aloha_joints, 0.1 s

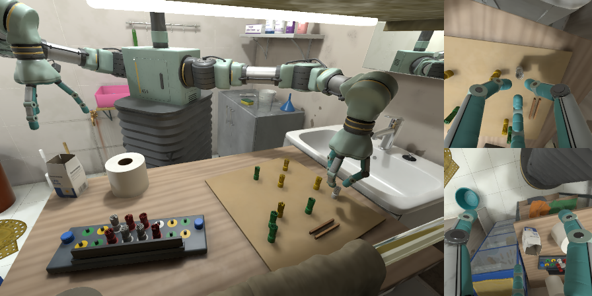R joints 106 25 -83 103 -116 124 127, 449 -81 202, 0 0 -100, 0 100 0, 142, tips 0 -82 147, 71 41 147, -71 41 147. L joints 78 101 -76 77 -124 112 27, 245 722 76, 0 0 -100, 4 100 0, 26, tips 0 21 146, 18 -11 146, -18 -11 147. Torso joints 256. Base. Camera 784 590 413, -81 -32 -48, -38 92 3
[1.357, 1.768, -1.333, 1.344, -2.173, 1.956, 0.472, 0.18, 0.000, 0.021, 0.146, 0.018, -0.011, 0.146, -0.018, -0.011, 0.147, 1.843, 0.443, -1.449, 1.796, -2.031, 2.166, 2.209, 1.00, 0.000, -0.082, 0.147, 0.071, 0.041, 0.147, -0.071, 0.041, 0.147, 0.256, 0.000, 0.000, 0.000]

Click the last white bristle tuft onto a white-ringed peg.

[1.351, 1.779, -1.349, 1.316, -2.155, 1.929, 0.447, 0.18, 0.000, 0.021, 0.147, 0.017, -0.010, 0.146, -0.018, -0.010, 0.146, 1.843, 0.443, -1.450, 1.796, -2.031, 2.166, 2.208, 1.00, 0.000, -0.082, 0.147, 0.071, 0.041, 0.147, -0.071, 0.041, 0.147, 0.256, 0.000, 0.000, 0.000]
